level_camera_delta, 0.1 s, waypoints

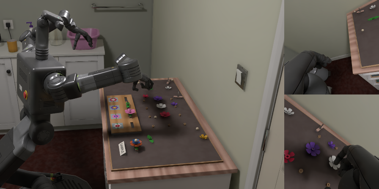R 21 789 1695, 7 100 -1, 99 -7 8, 33, tips 15 14 110, 15 80 111, 6 44 74, -10 40 66, -21 39 60. L -369 630 2010, 0 100 0, -84 0 -54, 96, tips 15 12 123, 21 -106 124, 4 -106 125, -13 -107 122, -28 -104 102. Base. Camera 893, 1 43 90, 100 -2 0

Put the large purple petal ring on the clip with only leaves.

R546507537501496503499t500500500i501500499m500500499r500500500l500500500 L500500499500500500500 B500500500
